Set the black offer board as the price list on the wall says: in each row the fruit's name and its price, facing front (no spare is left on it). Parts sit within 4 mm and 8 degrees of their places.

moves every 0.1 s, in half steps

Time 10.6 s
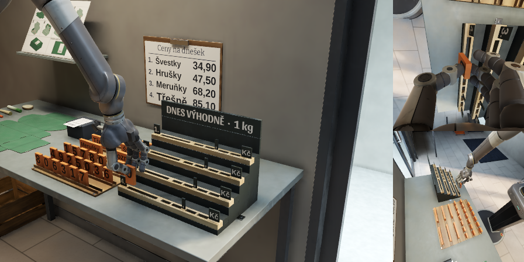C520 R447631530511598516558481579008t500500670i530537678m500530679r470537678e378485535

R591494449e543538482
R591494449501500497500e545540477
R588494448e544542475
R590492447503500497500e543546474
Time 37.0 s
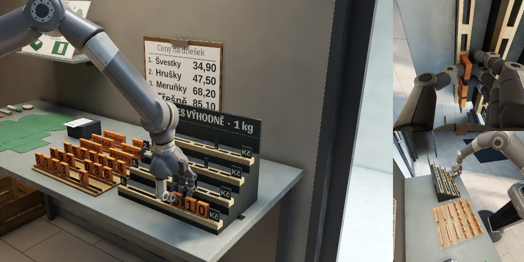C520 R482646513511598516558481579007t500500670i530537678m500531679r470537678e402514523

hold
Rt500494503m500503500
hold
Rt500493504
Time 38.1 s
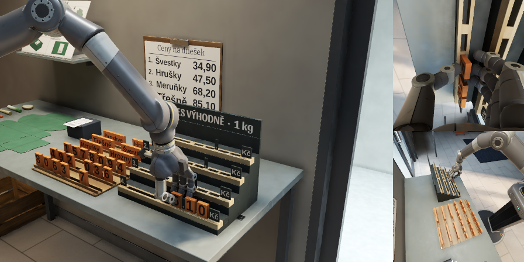C520 R482646513511598516558481579019t500494673i530537678m500536678r470537678e402514523

R498484501
R495468503
R480462514499500498500
R459466526e471452527
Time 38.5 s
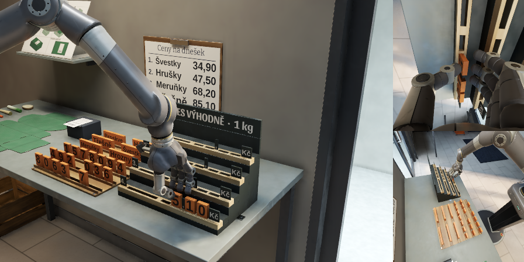C520 R480641514512598516557480579020t500494673i530537678m500537678r470537678e399509524

R437474540497500499500
R420484550497500497500
R414492553
R414498553497500497500
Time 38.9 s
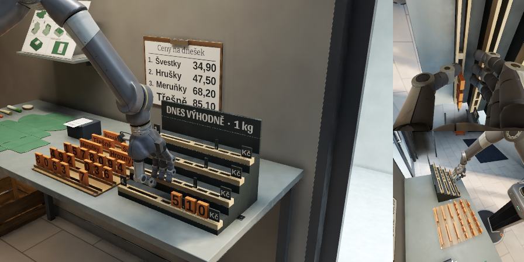C520 R464636525514598514557480580020t500494673i530537678m500537678r470537678e389496531

R412500554497500497500
R412500554497500497500
R412500554497500497500
R414500553497500497500
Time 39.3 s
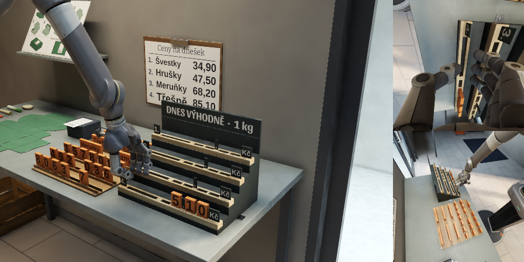C520 R447636535517598512557480580020t500494673i530537678m500537678r470537678e379486535

R415500555496500495500
R414500557496500495500
R414500557496500495500
R416502557494500496500
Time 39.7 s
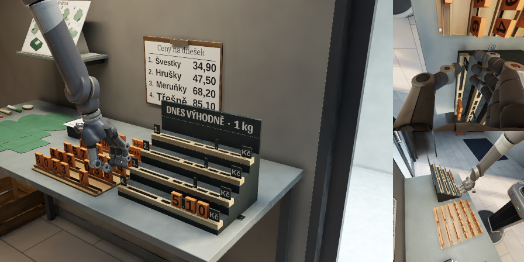C520 R425636549522597508556481581020t500494673i530537678m500537678r470537678e370479539

R416502557494500496500
R418500560496500495500
R418500560496500495500
R420500561496500495500e454492548
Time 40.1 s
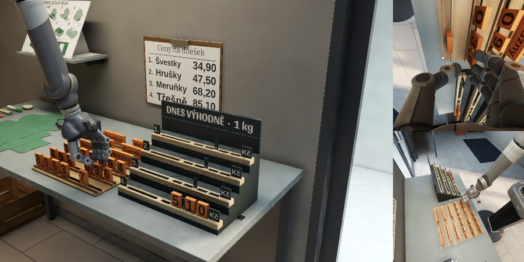C520 R407636562525597504555482581020t500494673i530537678m500537678r470537678e360476548

R420502561496500495500e450496550
R421502558497498497500e445498552
R421500558497498497500e445500548
R419500559496500495500e445500543
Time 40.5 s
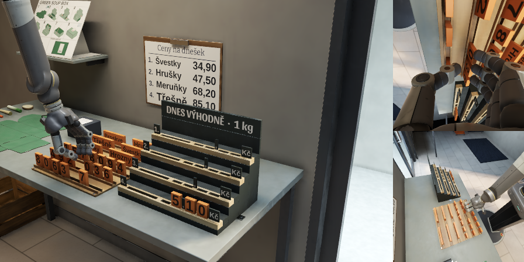C520 R389636575529596502554482582020t500494673i530537678m500537678r470537678e348475558

R417502558496500495500
R412502554496500495500
R411500550497500497500
R412500547497500497500
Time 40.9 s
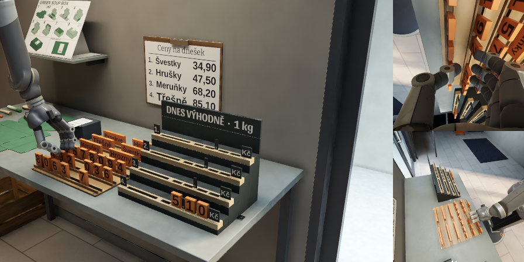C520 R370637587532595499554483582020t500494673i530537678m500537678r470537678e336475566

R411502546497500497500
R410504544498500496500
R420504533499500498500
R437504520
